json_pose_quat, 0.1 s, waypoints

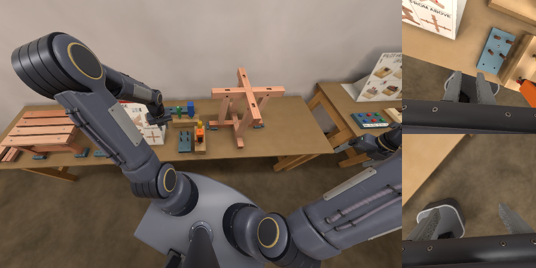R 483 -485 311, 0 0 -100, -21 -98 0, 98. L 329 376 239, 0 0 -100, 65 -76 0, 24. Base. Camera 35 27 857, 47 20 -86, 40 -92 0
{"right": {"position": [0.483, -0.485, 0.311], "rotation": [0.002, -0.994, 0.108, -0.001], "gripper": 0.098}, "left": {"position": [0.329, 0.376, 0.239], "rotation": [0.002, -0.938, -0.346, -0.001], "gripper": 0.024}, "base": [0.000, 0.000, 0.000]}

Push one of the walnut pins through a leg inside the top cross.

{"right": {"position": [0.484, -0.485, 0.311]}, "left": {"position": [0.348, 0.369, 0.220], "rotation": [0.002, -0.891, -0.453, -0.003]}}
